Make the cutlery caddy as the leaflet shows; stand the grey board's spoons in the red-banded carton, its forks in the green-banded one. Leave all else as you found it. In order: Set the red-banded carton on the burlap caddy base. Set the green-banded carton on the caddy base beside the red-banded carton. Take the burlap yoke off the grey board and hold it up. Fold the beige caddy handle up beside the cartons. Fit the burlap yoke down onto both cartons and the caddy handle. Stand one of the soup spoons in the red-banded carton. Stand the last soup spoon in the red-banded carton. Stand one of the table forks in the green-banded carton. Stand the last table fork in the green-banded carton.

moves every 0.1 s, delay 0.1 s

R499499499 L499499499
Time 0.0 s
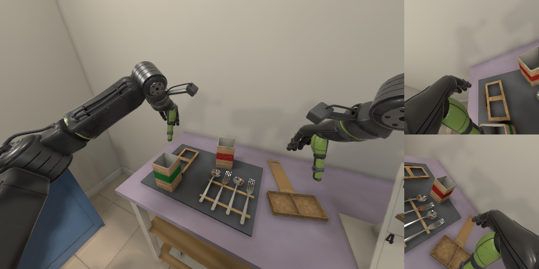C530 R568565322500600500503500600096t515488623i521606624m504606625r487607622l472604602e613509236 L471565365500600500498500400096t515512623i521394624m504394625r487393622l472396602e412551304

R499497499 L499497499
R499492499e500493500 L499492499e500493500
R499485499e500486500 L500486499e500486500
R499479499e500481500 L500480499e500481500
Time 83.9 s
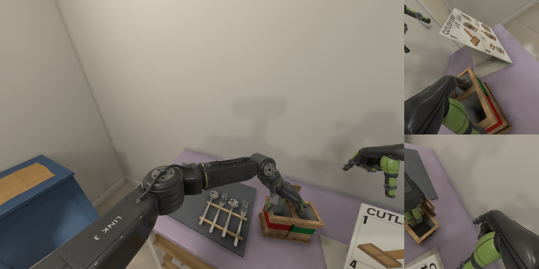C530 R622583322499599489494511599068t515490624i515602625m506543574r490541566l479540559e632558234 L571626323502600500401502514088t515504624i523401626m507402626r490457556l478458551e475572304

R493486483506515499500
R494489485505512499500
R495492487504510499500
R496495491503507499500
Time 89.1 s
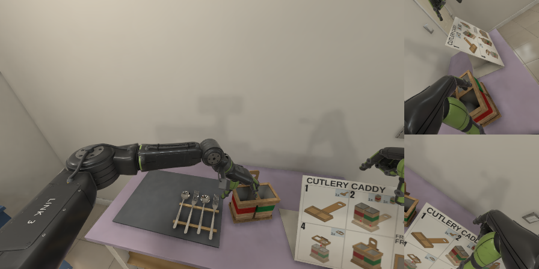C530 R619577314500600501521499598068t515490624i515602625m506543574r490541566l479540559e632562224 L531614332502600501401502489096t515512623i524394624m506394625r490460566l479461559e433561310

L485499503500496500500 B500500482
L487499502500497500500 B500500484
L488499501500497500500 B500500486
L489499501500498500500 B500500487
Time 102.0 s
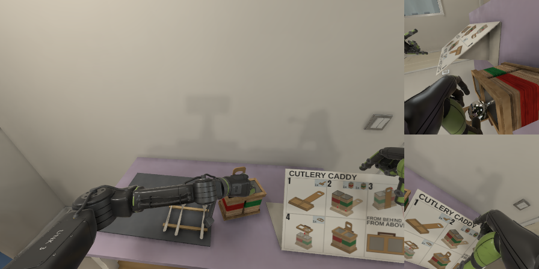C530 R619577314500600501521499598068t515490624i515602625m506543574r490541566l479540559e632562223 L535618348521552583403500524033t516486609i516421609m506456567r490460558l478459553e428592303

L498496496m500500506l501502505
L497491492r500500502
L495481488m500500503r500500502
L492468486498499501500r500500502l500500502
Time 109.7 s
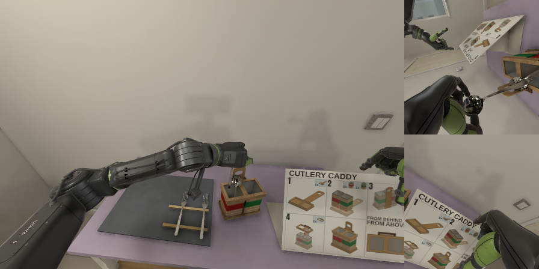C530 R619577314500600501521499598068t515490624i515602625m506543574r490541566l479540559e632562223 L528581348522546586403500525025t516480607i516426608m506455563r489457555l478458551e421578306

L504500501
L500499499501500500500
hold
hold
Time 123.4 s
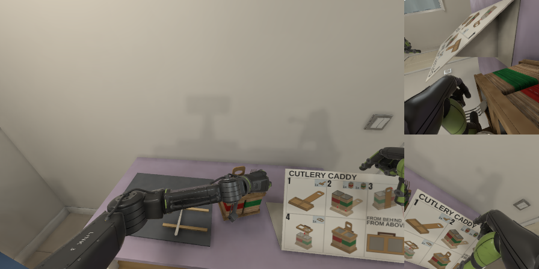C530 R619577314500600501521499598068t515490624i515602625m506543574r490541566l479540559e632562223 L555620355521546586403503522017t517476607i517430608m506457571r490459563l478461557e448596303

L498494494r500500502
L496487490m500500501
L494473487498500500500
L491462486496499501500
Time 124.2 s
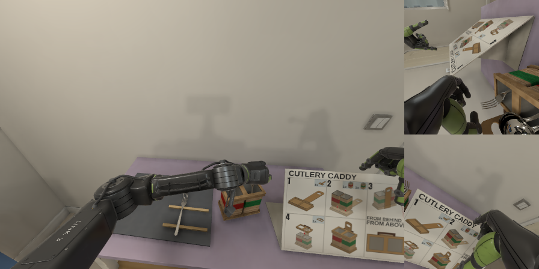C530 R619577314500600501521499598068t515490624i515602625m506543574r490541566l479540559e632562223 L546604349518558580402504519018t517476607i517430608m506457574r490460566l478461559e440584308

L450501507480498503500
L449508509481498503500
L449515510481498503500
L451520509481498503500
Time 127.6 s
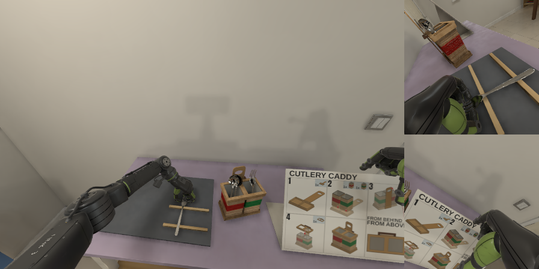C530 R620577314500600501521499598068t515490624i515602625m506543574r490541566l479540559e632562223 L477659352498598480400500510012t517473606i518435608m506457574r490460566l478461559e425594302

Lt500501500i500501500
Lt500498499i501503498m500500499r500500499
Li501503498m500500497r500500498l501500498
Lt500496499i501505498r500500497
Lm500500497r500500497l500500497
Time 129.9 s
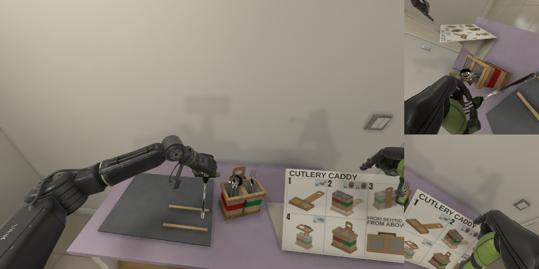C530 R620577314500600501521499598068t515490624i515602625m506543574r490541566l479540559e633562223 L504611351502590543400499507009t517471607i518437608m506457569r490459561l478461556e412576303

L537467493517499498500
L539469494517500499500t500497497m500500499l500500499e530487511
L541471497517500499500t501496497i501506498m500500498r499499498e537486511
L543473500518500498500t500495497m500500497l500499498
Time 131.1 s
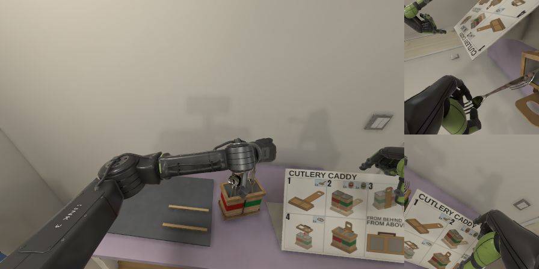C530 R619577314500600501521499598068t515490624i515602625m506543574r490541566l479540559e632562223 L550584357504545589400500504009t518471607i518437609m506456565r490458558l478459553e449569311

L498499499m500499498
hold
L499500499r500500499
L499504499499502500500
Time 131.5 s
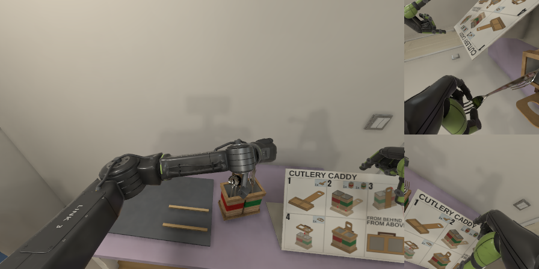C530 R619577314500600501521499598068t515490624i515602625m506543574r490541566l479540559e632562223 L550584357504545589400500505010t519471607i518437609m506455563r490457557l478459552e449570311

L499510499499503500500
L498521499499502499500
L498532497
L498539496500501500500
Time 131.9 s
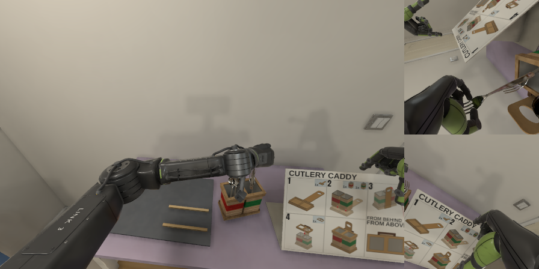C530 R619577314500600501521499598068t515490624i515602625m506543574r490541566l479540559e632562223 L550591357507546588400501507010t519471607i518437609m506455563r490457557l478459552e448573310

L498542495
L498541496e500524493
L498537496
L498529497
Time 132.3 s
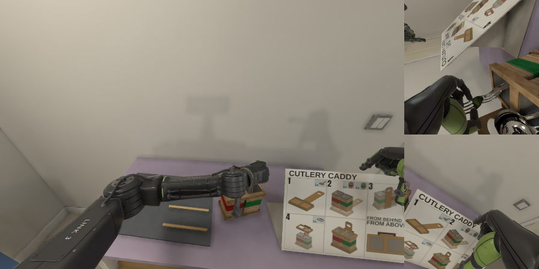C530 R619577314500600501521499598068t515490624i515602625m506543574r490541566l479540559e632562223 L550610356508546588400501508010t519471607i518437609m506455563r490457557l478459552e447585308

L498523497
L499515498
L499509498
hold
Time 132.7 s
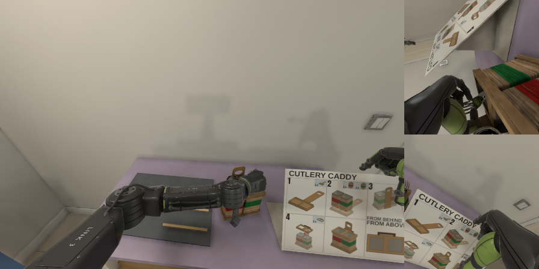C530 R619577314500600501521499598068t515490624i515602625m506543574r490541566l479540559e632562223 L550620355507546588400500508010t518471607i519437609m506455563r490457556l478459551e447592305

L499500499
hold
hold
Lt499496498i500506498
Lt500499499i500502499
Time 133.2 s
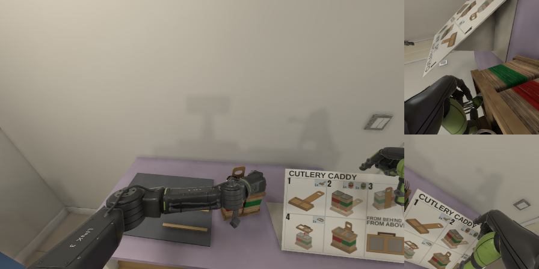C530 R619577314500600501521499598068t515490624i515602625m506543574r490541566l479540559e632562223 L550621355507546588400500508010t518471607i519437609m506455563r490457556l478459551e447593305

Lt500501500i500499500
Lt500504500i500497500
Lt500506500i500494500
Lt499506500i499494499m500501505r500501502l500501502
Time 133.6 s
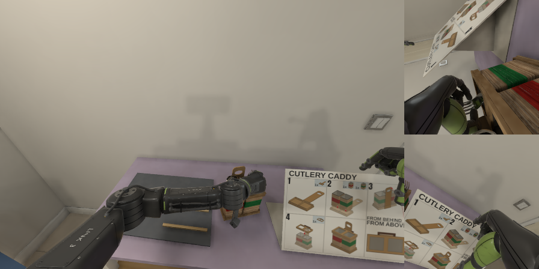C530 R619577314500600501521499598068t515490624i515602625m506543574r490541566l479540559e632562223 L550620355508546588400500508012t518472607i518436609m506455563r490457556l478459551e447593305

Lt499503499m500502507r500502506l501502506
Lm500502508r500500505
L499498498t499500500m500500506r500501503l500500503
L498495495r500500502l500500502
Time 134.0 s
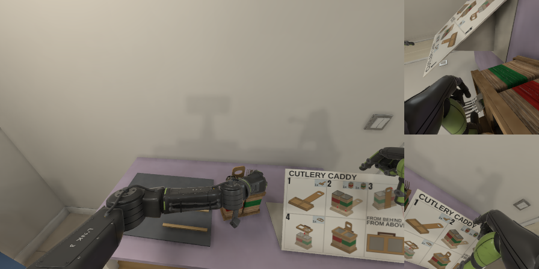C530 R619577314500600501521499598068t515490624i515602625m506543574r490541566l479540559e632562223 L550620355508546588400500508019t517478606i517430608m506457570r490459561l479461556e447593305

L498490492r500500502
L497480488t500499500m500500501r500500502
L495471485499500500500t500504500i499494500r500500502l501500501
L483468483496500499500t499512508i498484512
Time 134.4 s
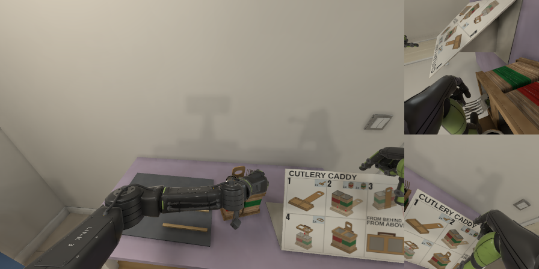C530 R619577314500600501521499598068t515490624i515602625m506543574r490541566l479540559e632562223 L549616352508546588400501508019t517477607i517430608m506456574r490459564l478461558e446591305

L471469483493500498500t498515515i498485516r500501501l500500501
L464472483491500498500t498513514r500501501e467479505
L461474483490500498500t499507508i500496505
L462476484491500499500i500498501
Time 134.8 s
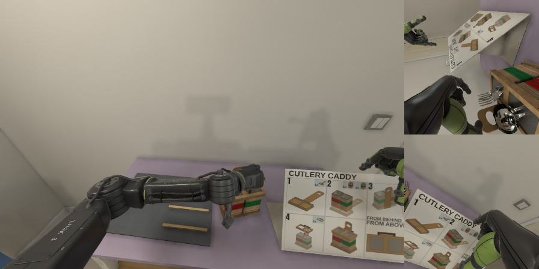C530 R619577314500600501521499598068t515490624i515602625m506543574r490541566l479540559e632562223 L539603344509554584400504508043t515492620i515413623m506457574r490460566l478461559e435584308

L466477485492500499500
L473481487493499499500t500501500
L479486490494499499500
L484489493496500499500
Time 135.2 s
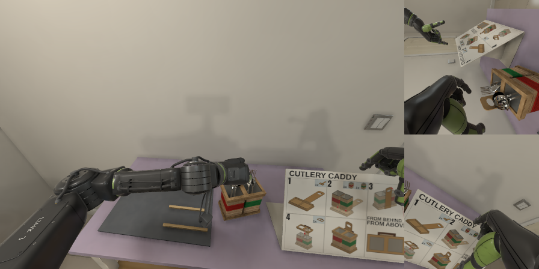C530 R619577314500600501521499598068t515490624i515602625m506543574r490541566l479540559e632562223 L525594338510563577401507508046t515495623i515411624m506457574r490460566l478461559e422577307

L489493495497500500500
L494496497498500500500
hold
hold
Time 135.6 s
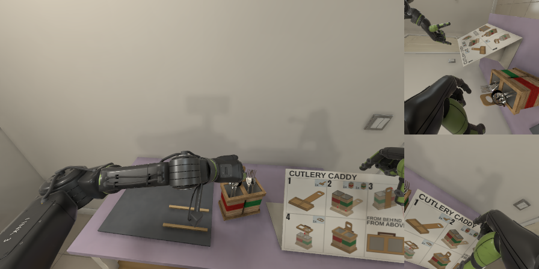C530 R619577314500600501521499598068t515490624i515602625m506543574r490541566l479540559e632562223 L521591336511567574401508507047t515496623i515411624m506457574r490460566l478461559e418575306

hold
hold
hold
hold
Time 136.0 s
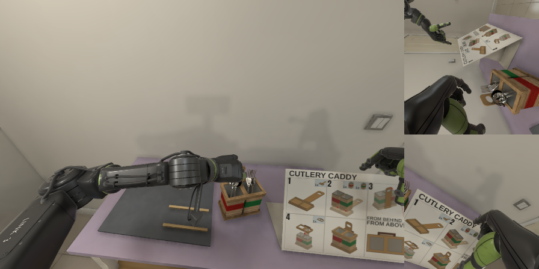C530 R619577314500600501521499598068t515490624i515602625m506543574r490541566l479540559e632562223 L520591336511567574401508507047t515496623i515411624m506457574r490460566l478461559e417575306

hold
hold
hold
hold
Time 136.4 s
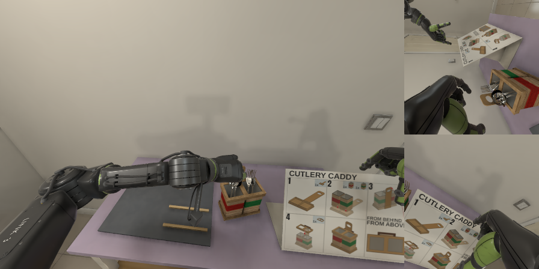C530 R619577314500600501521499598068t515490624i515602625m506543574r490541566l479540559e632562223 L520591336511567574401508507047t515496623i515411624m506457574r490460566l478461559e417575306

done
